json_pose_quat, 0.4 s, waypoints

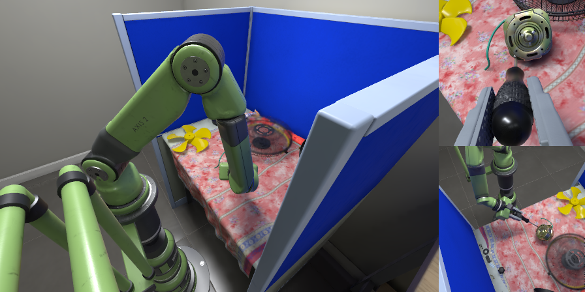R 350 -56 154, 43 65 -63, 83 -56 -2, 32. Camera 47 -410 646, 42 63 -65, 83 -56 0
{"arm": {"position": [0.350, -0.056, 0.154], "rotation": [0.208, -0.799, -0.418, -0.378], "gripper": 0.032}}

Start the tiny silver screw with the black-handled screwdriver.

{"arm": {"position": [0.347, -0.055, 0.154], "rotation": [0.146, -0.711, -0.560, -0.400], "gripper": 0.001}}
